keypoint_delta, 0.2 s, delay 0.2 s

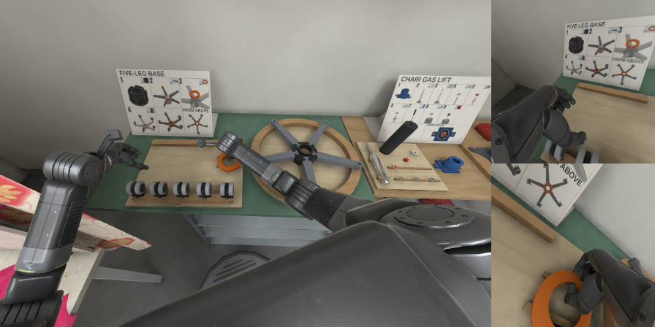R -68 634 505, 0 100 0, 3 0 100, 7, tips 17 30 106, 18 61 107, 7 44 69, -10 40 61, -21 39 56. L -362 482 359, 35 89 30, 64 0 -77, 60, tips 15 -9 124, 21 -85 126, 4 -84 125, -12 -85 122, -28 -87 109. Base. Head -20 54. Camera 650, 0 81 58, 100 0 0

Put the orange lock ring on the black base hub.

R500482501500499507500499492t501508496i502490495m500500496r500501497l500500497 L500500500503500497497500503t500500500i500499500m500500500r500500500 B500500500
